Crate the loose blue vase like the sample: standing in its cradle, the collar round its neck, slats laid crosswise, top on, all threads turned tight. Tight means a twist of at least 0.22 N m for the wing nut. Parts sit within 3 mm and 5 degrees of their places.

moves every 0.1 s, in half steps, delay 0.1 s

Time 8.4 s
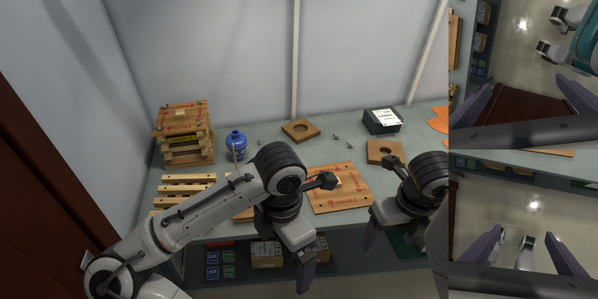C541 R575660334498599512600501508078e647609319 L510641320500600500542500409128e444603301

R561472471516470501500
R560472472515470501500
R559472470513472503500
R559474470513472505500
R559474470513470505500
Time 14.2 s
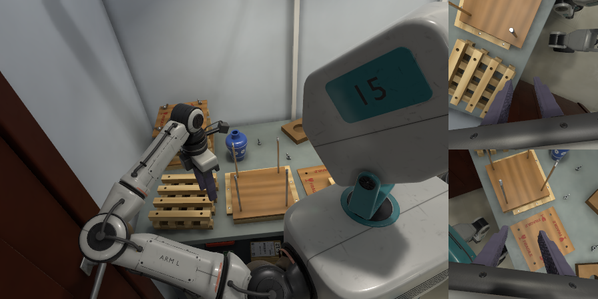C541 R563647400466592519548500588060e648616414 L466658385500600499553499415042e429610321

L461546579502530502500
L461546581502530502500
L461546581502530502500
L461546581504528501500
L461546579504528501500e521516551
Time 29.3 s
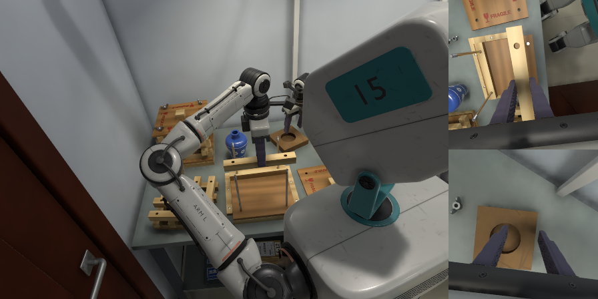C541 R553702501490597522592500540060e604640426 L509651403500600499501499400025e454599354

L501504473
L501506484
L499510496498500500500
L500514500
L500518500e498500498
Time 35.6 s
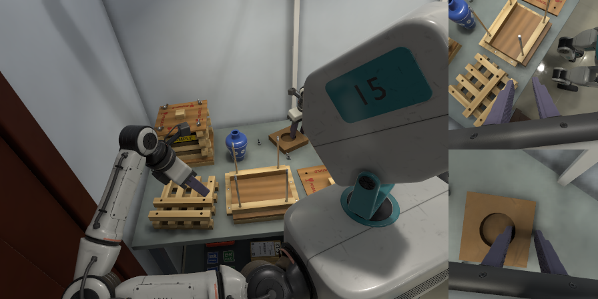C541 R557709499490597523591499542045e613644426 L464647379529592525566500425036e424622299

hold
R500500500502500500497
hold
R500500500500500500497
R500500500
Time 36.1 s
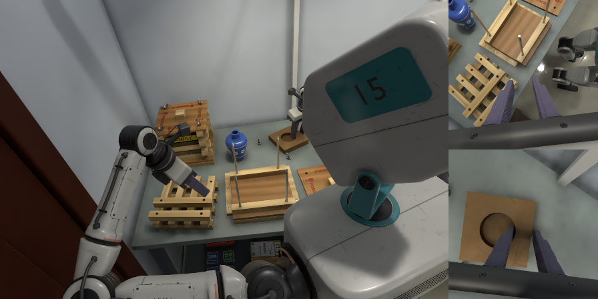C541 R557709499490597523591499542039e613644426 L464647379529592525566500425036e424622299

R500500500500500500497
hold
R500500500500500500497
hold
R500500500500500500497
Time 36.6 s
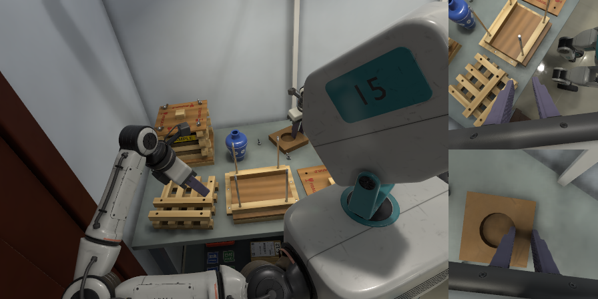C541 R557709499490597523591500542030e613644426 L464647379529592525566500425036e424622299

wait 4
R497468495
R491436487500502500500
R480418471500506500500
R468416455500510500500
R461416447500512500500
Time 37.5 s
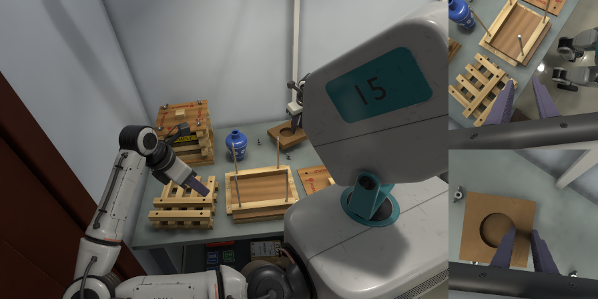C541 R555697495490597523591500540030e614639427 L464647379529592525566500425036e424622299

R458418443498512500500
R457418441498512500500
R457418441498512500500
R457420441500512500500
R458420443500512500500
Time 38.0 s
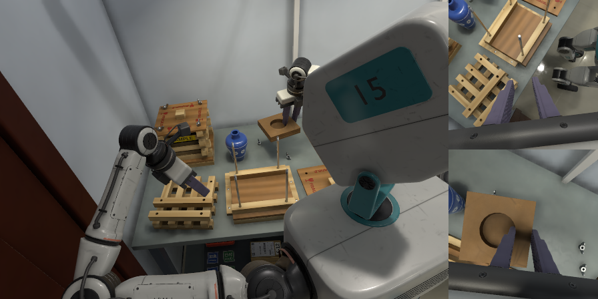C541 R544674480493597524596500529030e610628426 L464647379529592525566500425036e424622300

R458420443498512500500
R457420441498512500500
R459422439500512500500e459442478
R463430436500510500500e468430472
R468460421500510500500e488434472
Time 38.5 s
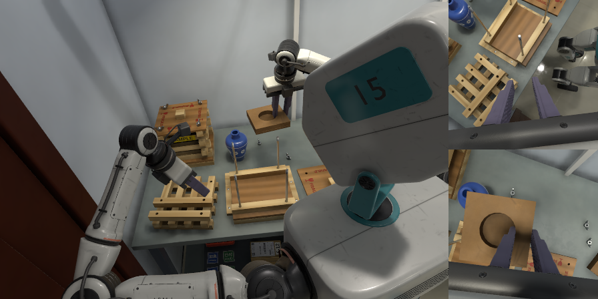C541 R533654465495597524598500519030e600614422 L464647379529592525566500425036e424622300

R472494404500510500500e502456481
R477512397498510500500e500478490
R476514395498510500500e493474485
R475514395498510500500e486468480
R475512399498510500500e478476482
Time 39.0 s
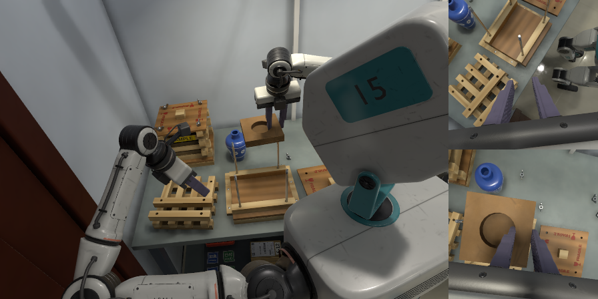C541 R524648438498597525600500508030e598602416 L464647379529592525566500425036e424622299

R481512418498508500500
R486508440498506500500
R494504469
R498500490
R500500500
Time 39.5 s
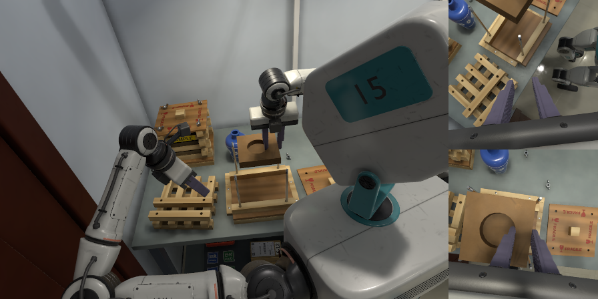C541 R519651418500597525600500501030e593598412 L464647379529592525566500425036e424622299

hold
R500504500
R498524502
R497550505
R497570505
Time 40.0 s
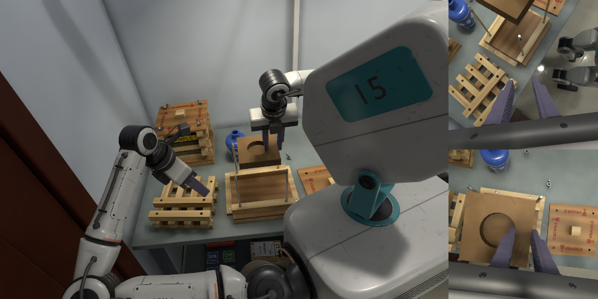C541 R519653418500597524600500501030e593599413 L464647379529592525566500425036e424622299

R498580502
R500582500500498500500
R500582500
R500584500
R500582500e496532511
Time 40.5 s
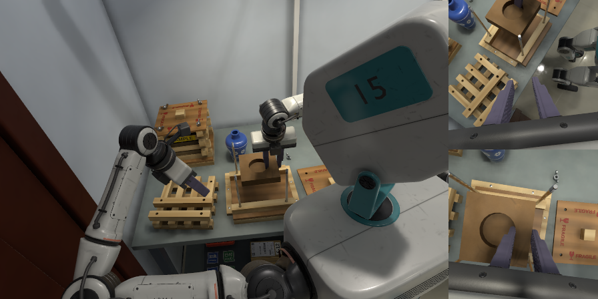C541 R519674419500597524600499502030e592608418 L464647379529592525566500425036e424622299

R500572498e495526507
R500560498
R500546500
R500538500
R500532500
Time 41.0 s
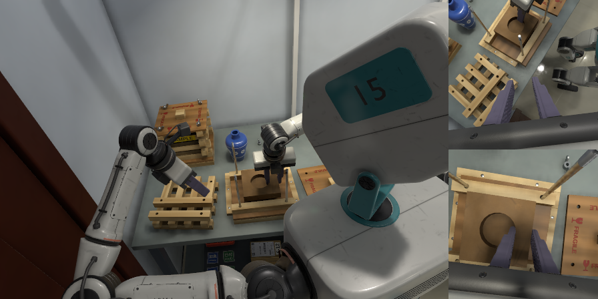C541 R519693418500597524600499502030e591616420 L464647379529592525566500425036e424622300

R502530500
R500518500
hold
hold
R500500500500500500510
hold
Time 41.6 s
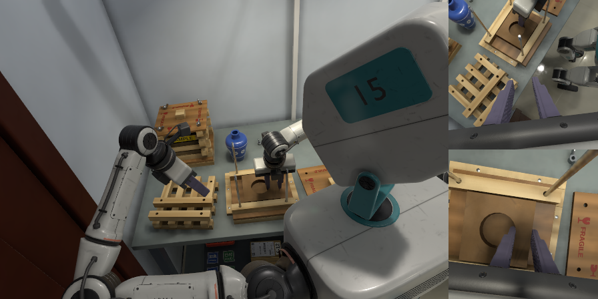C541 R519699418500597524600500502030e590619421 L464647379529592525566500425036e424622300

hold
hold
hold
hold
R508474500500498500500 L492516510498508502506
R519448502502494500500 L482532520495518505500
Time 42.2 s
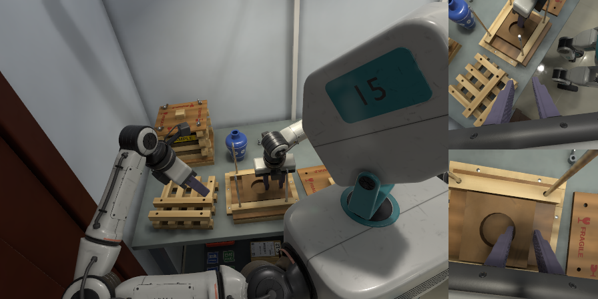C541 R519699418500597524600499503040e590619421 L464647379529592525565500424036e424622300

R538434505504486501500 L475544528494524509500e501492533
R557432507504480499500 L470550533492528512500e502488538
R567432507504476499500 L468552535493530514500
R571436506504474501500 L467554537495530513500
R575438505504474501500 L467554537497530515500
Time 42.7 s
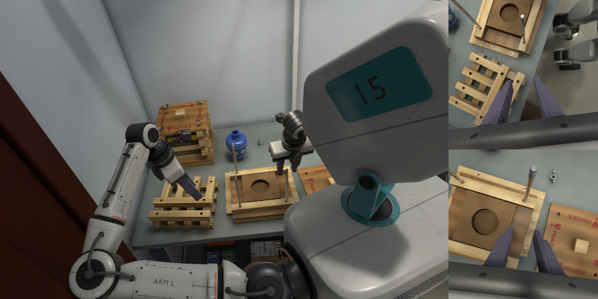C541 R533680420494596528598500520040e606610421 L456660387525596511544499410042e424621309

R575438507506472501500 L466554535497530515500
R575440507506472499500 L466554535497528515500
R575442507504472499500 L467552537497528515500
R575440507504472501500 L467552537499530515500
R575440507505474503500e598508462 L467552537499530516500e510502539
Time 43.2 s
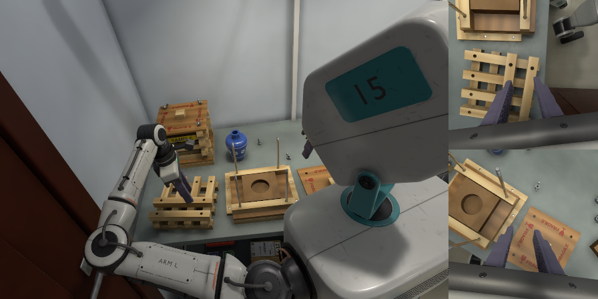C541 R551665421486594530590500543040e634608417 L448674397515599502519499402042e426622322

R575442505504474501500 L465552538501528516500e510504537
R570444504504474501500 L467548537501528514500e511506534
R556454503502478502500 L473540530500522512500
R542468504502486502500 L482526522502516510500
R521484502502494500500 L490514512
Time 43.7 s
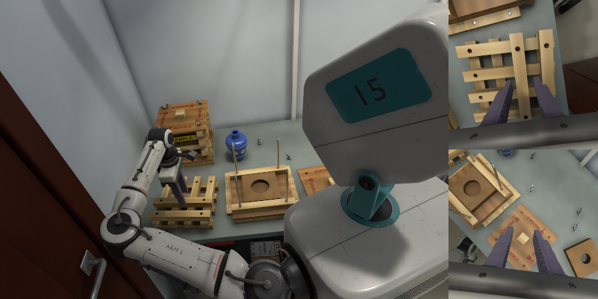C541 R572649423474592529576501565040e658613406 L439688407501600499491499400042e429624332

R506496501500498498500
hold
R498500500
L500502498
L500516498
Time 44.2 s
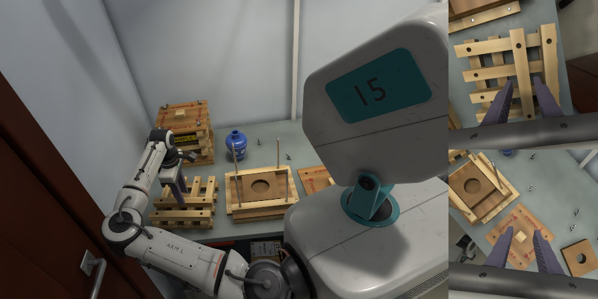C541 R573647423474592529575500566040e660614405 L438689408500600500489500401042e429624333

L500530498
L498530498
L500522498
L500512498
L500504500
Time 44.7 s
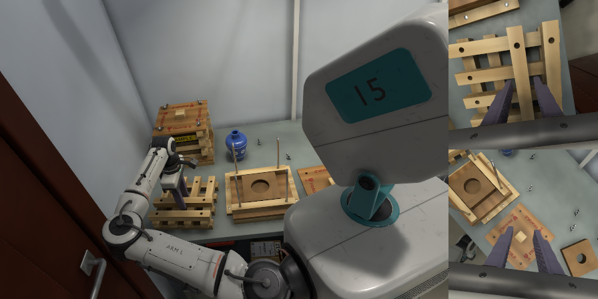C541 R573647423475592529575500566040e660614405 L437696408500600500489500401042e428627333

hold
L502500500500500500460
L500500500500500500460
L500500500500500500460
L500500500500500500461
hold
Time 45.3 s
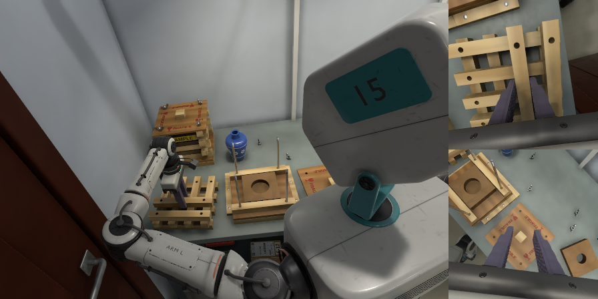C541 R573647423475592529575500566040e660614405 L437696408500600500490500401028e428627333

hold
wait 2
L502468502500502500500
L507434507500506500500
L522414518500516500500
L536408527500524500500e523458534
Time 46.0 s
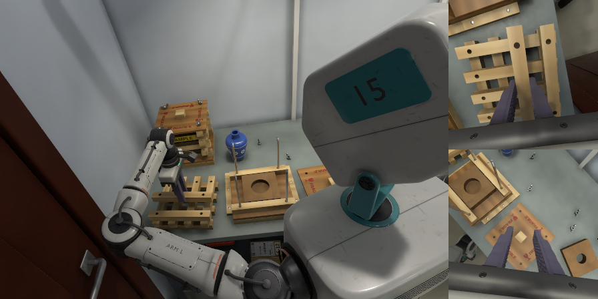C541 R573647423475592529575500566040e660614405 L439686409500600500486500401025e429625333

L544406534500528500500e531454541
L546406534500530500500e535458544
L546408534500532500500e542458545
L546408534500532500500e548456543
L552412526500530500500e549456539
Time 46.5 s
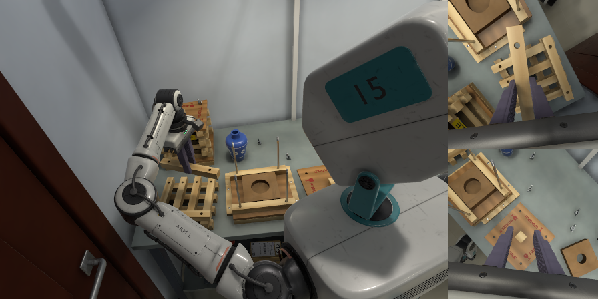C541 R573648423475592529575500566040e660614405 L451660418500600500458500409025e438613345

L563422518502530500500
L579454508502534500500
L594486499500536500500e527476513
L599500496500536500500e527476513
L601500496500536500500e528484517
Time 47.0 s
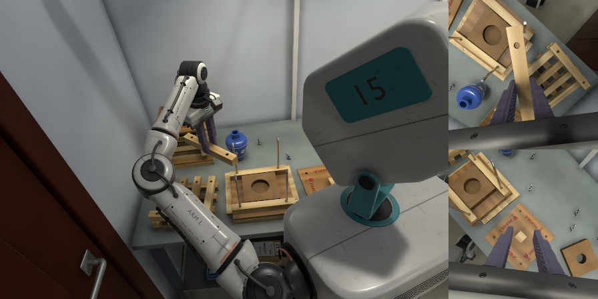C541 R573647423475592529575500566040e660614405 L472647421500600500432500427025e449604352

L601500496500538498500e531492524
L601500496500538498500e534494526
L601500496500536500500e539494529
L601500496500536500500e545492530
L601500496500538498500e549494529
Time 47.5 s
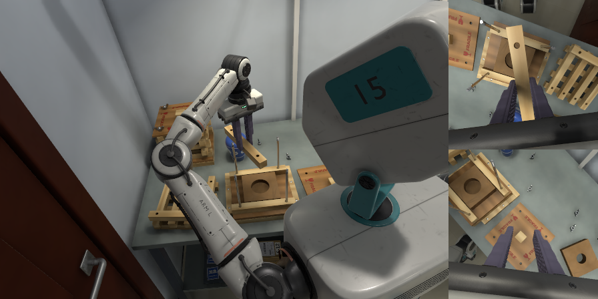C541 R573647423475592529575500566040e660614405 L501647419499600500410499456025e458601359

L599500496500538498500e553496528
L599504496500536498500e555498530
L597512495500534500500e555502528
L579518496500530500500e545506521
L557520499500522498500
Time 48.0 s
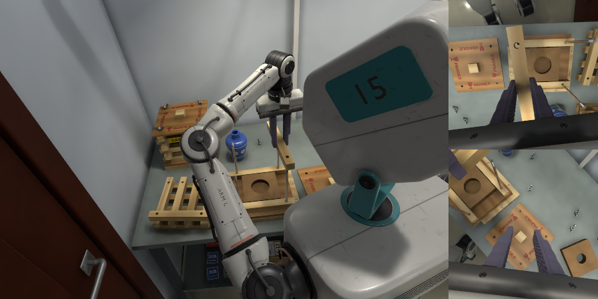C541 R573647423475592529575500566040e660614405 L528649418499600500401499490025e473600367

L531512500502510498500
hold
L498498500500500500500
L498498500
hold
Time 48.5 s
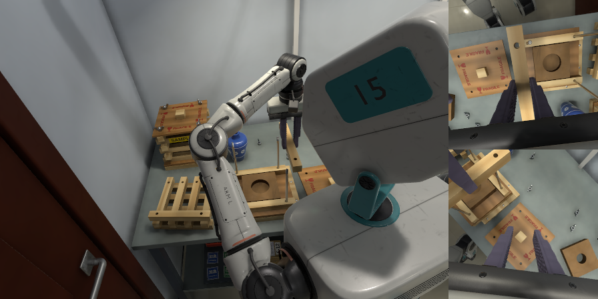C541 R573647423475592529575500566040e660614405 L533651418500600500400500497025e478601370

L498500498
L487500498
L477502499
L471504498500502500500
L473504497
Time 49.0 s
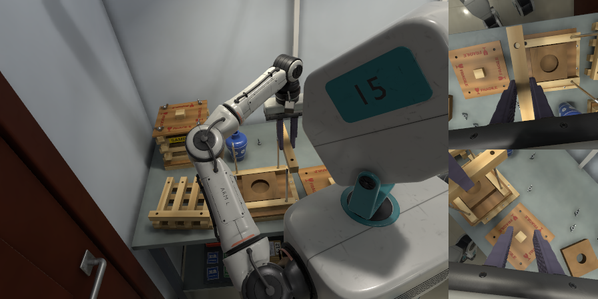C541 R573647423474592529575500566040e660614405 L530652417500600500400500497025e476601369

L485508497
L496510499500500500500
L500512500
L500518500
L500538500e490512502
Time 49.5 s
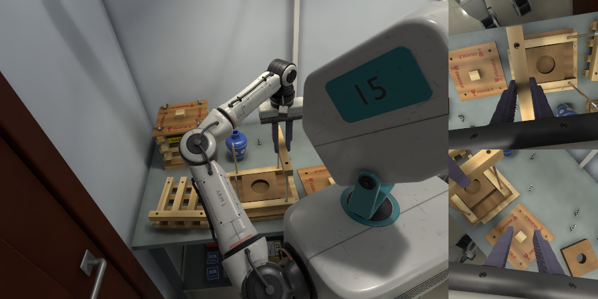C541 R573647423474592529575500566040e660614405 L527654417500600500400500498025e472603368

L500558500e486518503
L500570500e483528506
L500576500e483534508
L500580500e486536509
L500580500e489534508
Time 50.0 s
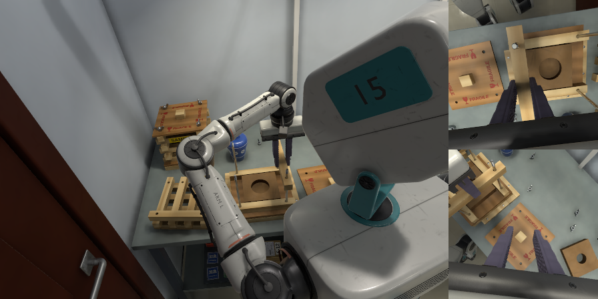C541 R573647423474592529575500566040e660614405 L527672417500600500400500498025e468609370

L500578500
L500574500
L500560500
L500542500500500500511
L500520500
